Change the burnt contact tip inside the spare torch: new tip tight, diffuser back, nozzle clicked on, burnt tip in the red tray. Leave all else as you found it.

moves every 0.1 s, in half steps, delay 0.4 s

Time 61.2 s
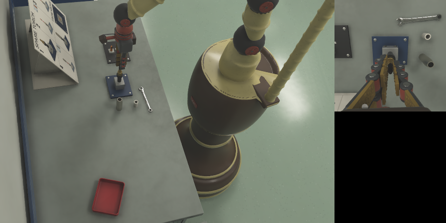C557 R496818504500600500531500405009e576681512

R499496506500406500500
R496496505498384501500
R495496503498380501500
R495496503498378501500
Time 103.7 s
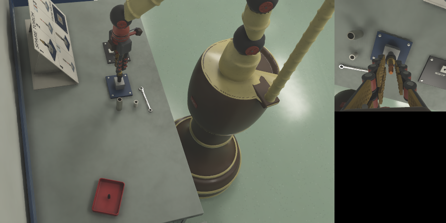C557 R493819502500600500425500567018e574683511

R507496500500390500482
R506496501498430501500
hold
R503498501500496500500
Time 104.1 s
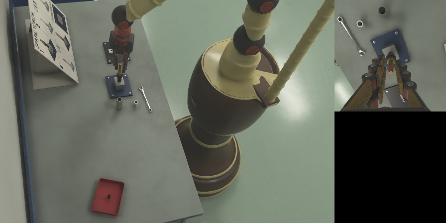C557 R495819502500600500401500484018e575683511

hold
hold
hold
hold
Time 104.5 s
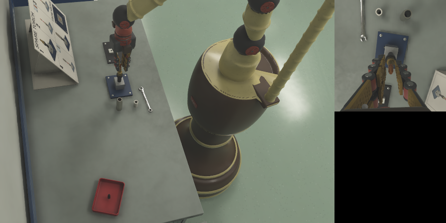C557 R495819502500600500411500454013e575682511

R503496501500508500500
R500496500500550500500
R497496499500594500500
R496496501502614499500
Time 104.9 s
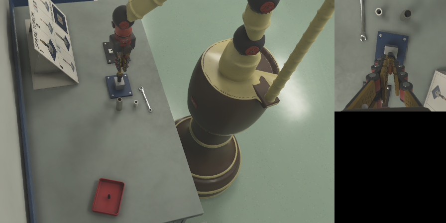C557 R495819502500600500411500454009e575682511

R497496502502618499500
R497496502500620500500
R498496504500620500500
R499496506502620499500
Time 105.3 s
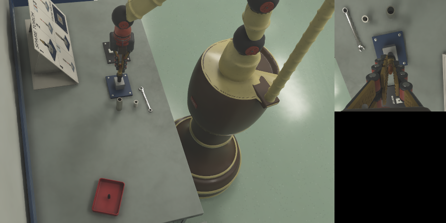C557 R494819501500600500400500510008e575683511

R501496504502620499500
R502496506502620499500
R503496505500620500500
R503496505501620502500
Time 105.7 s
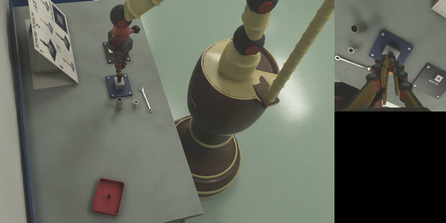C557 R493819502500600500444500583008e574683511

R505496504502618499500
R507496503502618499500
R507496503502620499500
R508496502500620500500
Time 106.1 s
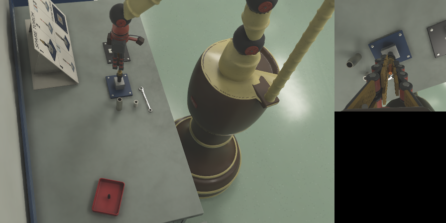C557 R493819504500600500529500596008e574683511

R507496500500620500500
R509496499502620499500
R508496497502620499500
R507496496502618499500
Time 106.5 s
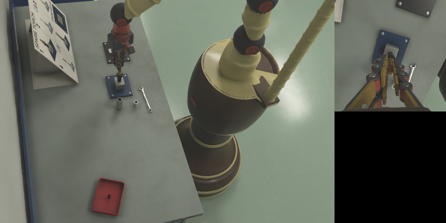C557 R494819505500600500592500538008e574683512

R507496496501618502500
R506496494501620502500
R506496494500612500514
R502498496500570500500
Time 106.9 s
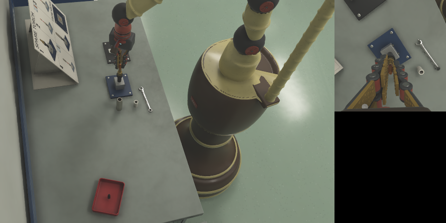C557 R495819505501600500588499453008e575683512

R503498501500526500500
R503498501
hold
R503496501
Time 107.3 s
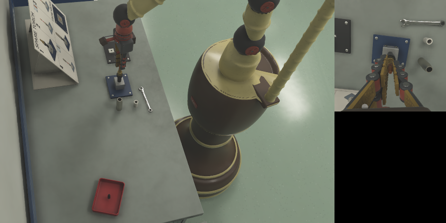C557 R496819504500600500534500406008e576682511

hold
hold
hold
hold
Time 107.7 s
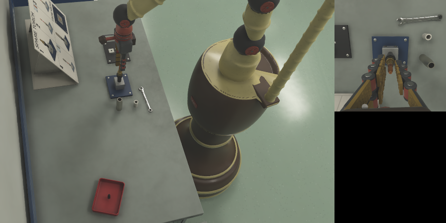C557 R496819504500600500532500405023e576682511

R503470501
R503444501500494500508
R508440497500472500500
R516458494500446500500
R518478491500420500500
